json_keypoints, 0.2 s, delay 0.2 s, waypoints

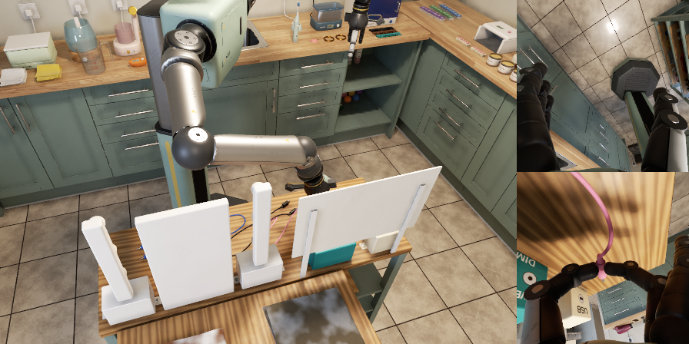R 539 -284 69, 27 29 -92, -25 94 22, 5, tips 0 -14 130, 23 89 140, 0 9 131, -23 91 138. L 501 418 276, 0 0 -100, 0 -100 0, 126, tips 0 76 145, 23 -74 147, 0 -74 147, -23 -74 147. Base. Camera 572 -1123 994, -21 69 -70, 95 30 1
{"right": {"points": [506.7, -317.8, 179.6, 541.8, -295.6, 66.3, 535.5, -271.6, 71.9], "thumb": [0.0, -14.1, 129.5], "index": [23.0, 88.9, 139.7], "middle": [0.0, 9.0, 131.0], "ring": [-23.0, 91.3, 138.5]}, "left": {"points": [501.2, 417.8, 395.7, 501.0, 344.6, 275.8, 501.0, 490.7, 275.6], "thumb": [0.0, 75.7, 144.9], "index": [23.0, -74.1, 146.5], "middle": [0.0, -74.1, 146.5], "ring": [-23.0, -74.1, 146.5]}, "base": [0.0, 0.0, 0.000]}

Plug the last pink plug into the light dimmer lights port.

{"right": {"points": [478.7, -333.0, 185.3, 518.9, -303.1, 75.8, 519.2, -284.3, 82.9], "thumb": [0.0, -5.2, 124.2], "index": [23.0, 84.3, 142.8], "middle": [0.0, -3.9, 123.0], "ring": [-23.0, 88.0, 140.3]}, "left": {"points": [501.5, 417.9, 395.5, 501.4, 344.7, 275.5, 501.3, 490.8, 275.4]}, "base": [0.2, -0.3, 0.000]}
